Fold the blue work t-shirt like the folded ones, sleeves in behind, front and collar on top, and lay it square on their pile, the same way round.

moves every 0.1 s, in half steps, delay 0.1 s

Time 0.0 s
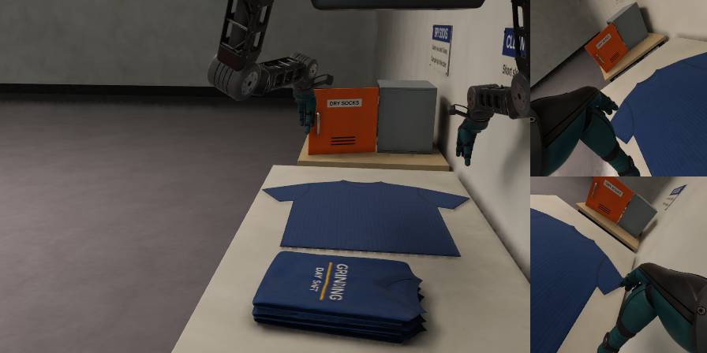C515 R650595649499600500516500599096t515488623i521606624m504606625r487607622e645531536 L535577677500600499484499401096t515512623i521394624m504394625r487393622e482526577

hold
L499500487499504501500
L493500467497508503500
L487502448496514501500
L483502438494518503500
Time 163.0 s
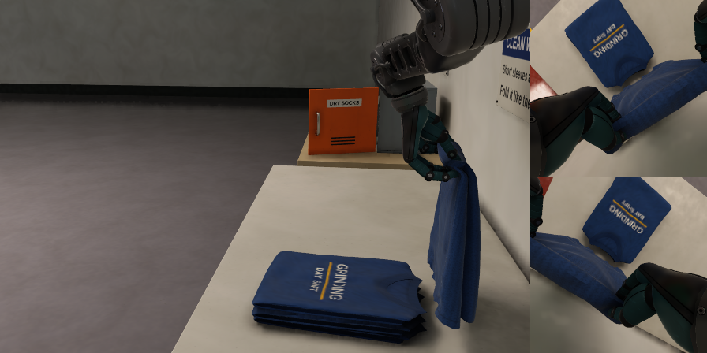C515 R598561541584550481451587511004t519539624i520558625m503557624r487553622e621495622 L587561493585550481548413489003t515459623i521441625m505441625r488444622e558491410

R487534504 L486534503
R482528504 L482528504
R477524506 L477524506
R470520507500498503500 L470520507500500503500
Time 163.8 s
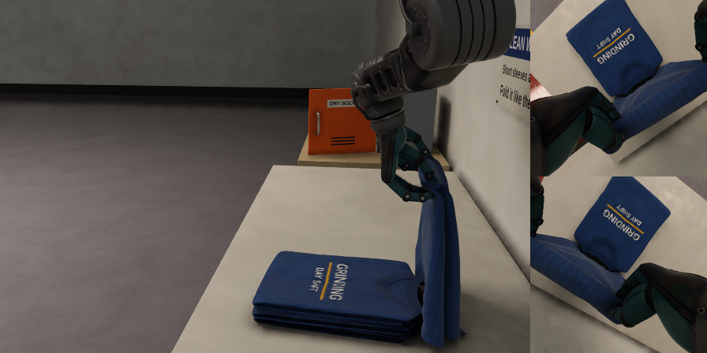C515 R588571544584551481450586511004t519539624i520558625m503557624r487553622e616501620 L577572495584551481550414489003t515459623i521441625m505441625r488444622e555496414

R462522510501500501500 L463520508501500501500
R463522508 L463522508500500503500
R465522507500500503500 L463522508500500503500
R465522510e476516501 L463522508
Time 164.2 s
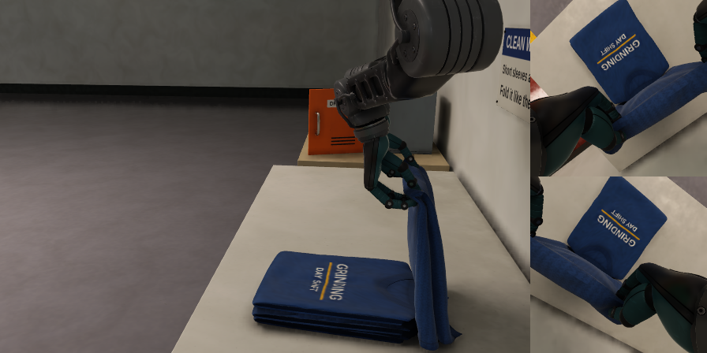C515 R581576545583552481449585511004t519539624i520558625m503557624r487553622e612504619 L570576497583552481551415489003t515459623i521441625m505441625r488444622e553499416

R465524510 L463524508
R465526510501500501500 L465526510501500501500
R465526507 L465526507
R465526507 L467526507
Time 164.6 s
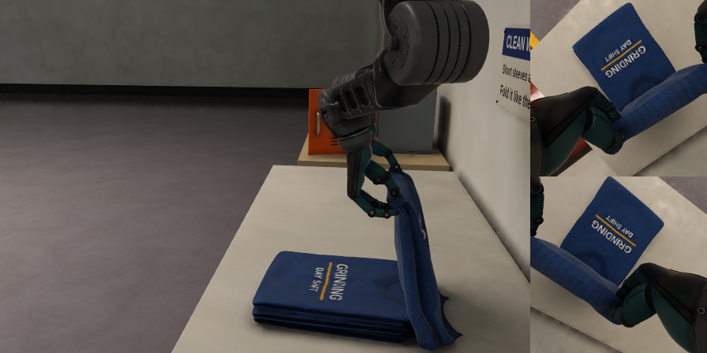C515 R574581547583553482448585512004t519539624i520558625m503557624r487553622e607508618 L562581499583553481552415488003t515459623i521441625m505441625r488444622e550502419

R465528510500500503500 L466528508500500503500
R465530510 L466530508
R466530508 L465530507
R465528507 L465528507
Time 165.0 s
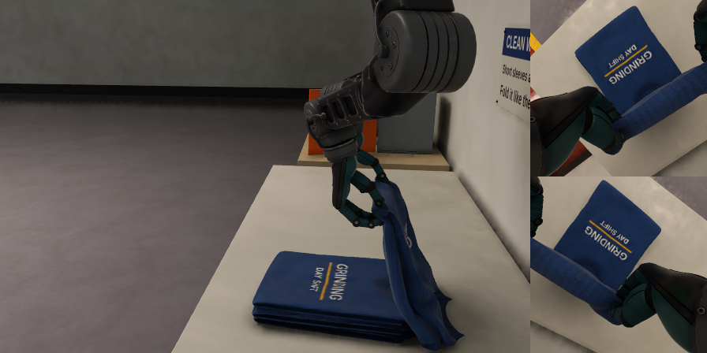C515 R566587549582554482447584512004t519539624i520558625m503557624r487553622e603511617 L555587500582554481553416488003t515459623i521441625m505441625r488444622e548505422

R466528508501500501500 L466528508500500503500
R466528508 L466528508
R466530508500500503500 L466530508500500503500
R466530508500502503500 L466530508
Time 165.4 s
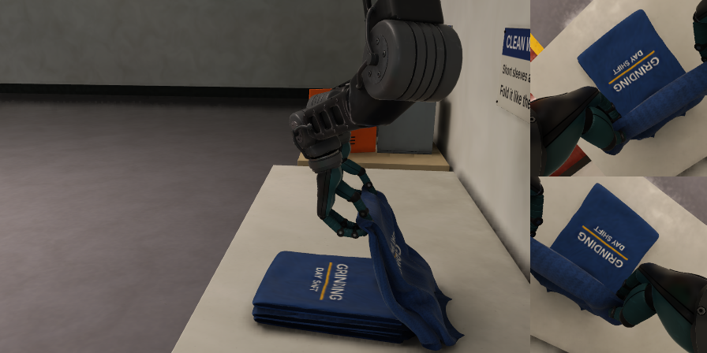C515 R559592550582555482446583512004t519539624i520558625m503557624r487553622e598514615 L548593502581555481554416488003t515459623i521441625m505441625r488444622e545508426

R469528508500500503500 L466528508501500504500
R467528507500500503500 L465528507
R466528508 L466528506
R466528508501500504500 L467528510500500503500
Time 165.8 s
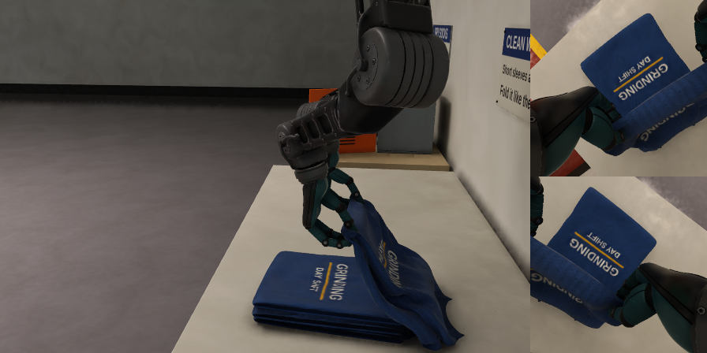C515 R553598552580557482445583512004t519539624i520559625m503557624r487553622e593516613 L541599503580556481555417488003t515459623i521441625m505441625r488444622e543511430

R467528507 L469528508
R470528507 L470528507501500504500
R467528510500500503500 L467526507
R469526508 L467526507
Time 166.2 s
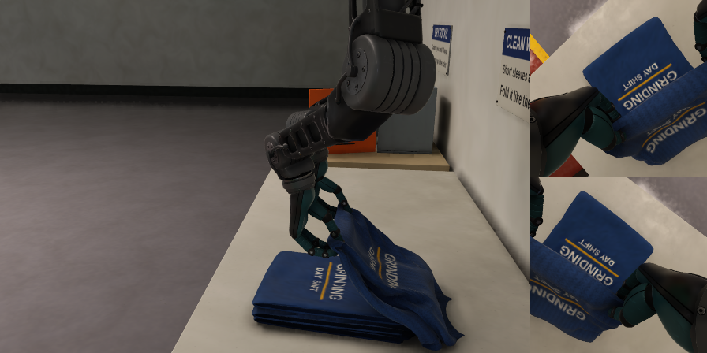C515 R546604553580558482443581513004t519539624i520559625m503557624r487553622e588518611 L535605505579558482557419487003t515459623i521441625m505441625r488444622e540513434

R470526507500500503500 L469526508501500501500
R469526508 L470526507500500503500
R470524507503500503500 L469526506500500503500
R467524507 L470524507500500503500
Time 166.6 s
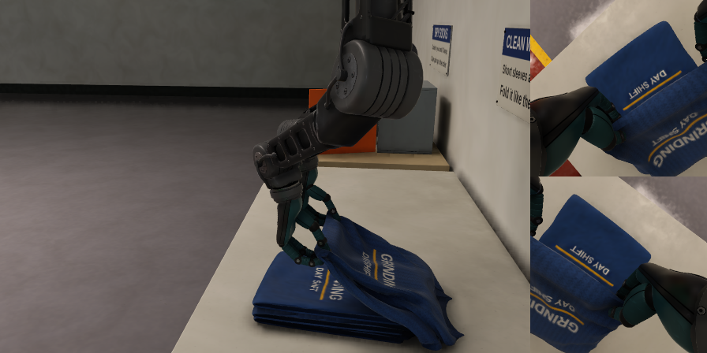C515 R540610555579559482442581512004t519539624i520559625m503557624r487553622e583520609 L529610506579559482558419487003t515459623i521441625m505441625r488444622e537516438

R470524507500500503500 L469524506
R470522507 L470522507501500501500
R473520507500500503500 L469522508
R470520507 L472520506500500503500
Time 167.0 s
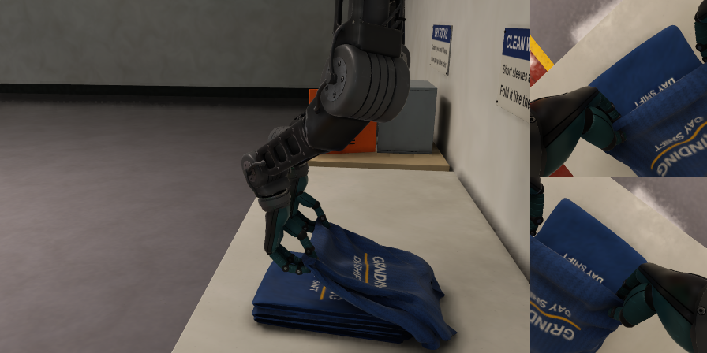C515 R534615556578560483441580513004t519539624i520559625m503557624r487553622e577521607 L523615508578560482558420487003t515459623i521441625m505441625r488444622e534517443

R473520507 L473520507
R472520506 L475520506500500503500
R475520506 L475518506
R476518507501502501500 L475516506
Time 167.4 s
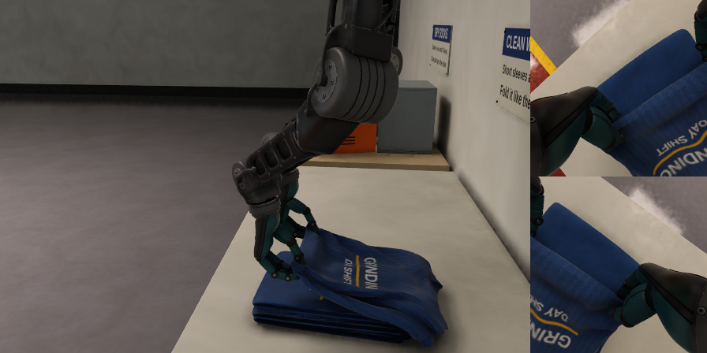C515 R528619557577561483440579513004t519539624i520559625m503557624r487553622e572522605 L517619509577561482559421487003t515459623i521441625m505441625r488444622e531519447

R477514506 L477516506
R486508503 L484510504
R494504503 L493504501501500501500
hold
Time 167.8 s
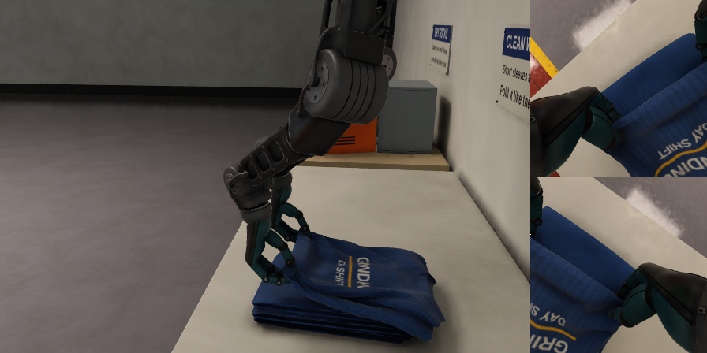C515 R524621558577562482440579514004t519539624i520559625m503557624r487553622e568522603 L513622510577561482560421487003t515459623i521441625m505441625r488444622e529519451

R500500500 L501500499
hold
hold
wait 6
R494502500499498501500 L494504500
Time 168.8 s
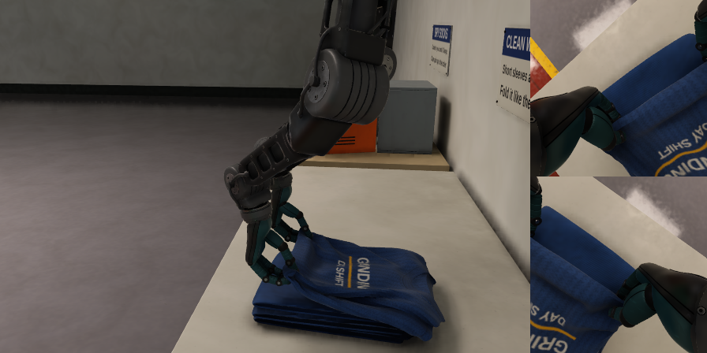C515 R525621558577562483440579514004t519539624i520559625m503557624r487553622e568522603 L513622510577562482560421486003t515459623i521441625m505441625r488444622e529519451

R487506501 L490506501
R480508503 L482510504
R476510504 L477510506
R475512506 L473512507
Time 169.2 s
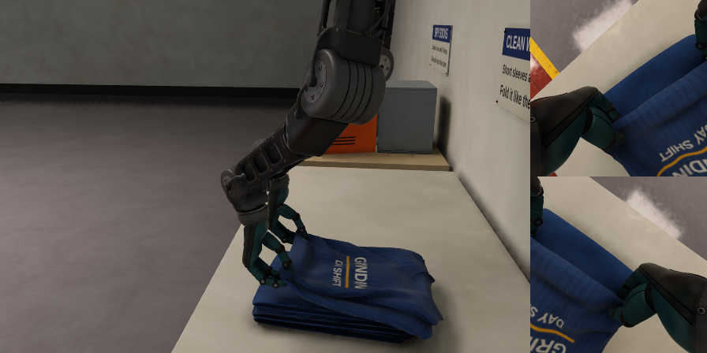C515 R522623558577562483439579513004t519539624i520559625m503557624r487553622e566522603 L511623510577561482560421486003t515459623i521441625m505441625r488444622e528520452

R473514507 L473514507
R472516508 L473516507
R472516506 L473516507
R473516507 L475516506
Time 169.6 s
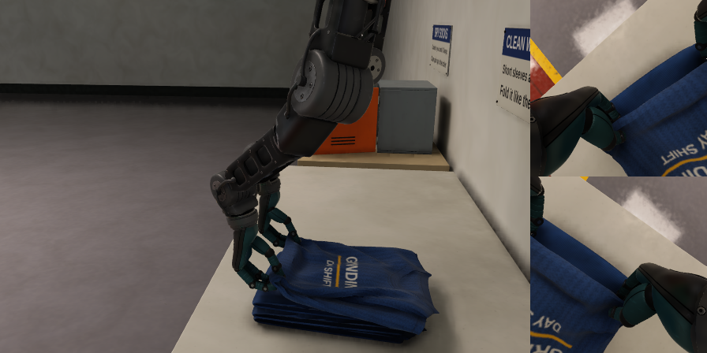C515 R517626560577562483440579513004t519539624i520559625m503557624r487553622e560522601 L506626511577561482560421486003t515459623i521441625m505441625r488444622e524520457

R475514506 L475514506
R477514506 L477514506
R480514506 L479514504
R484512504 L484514504
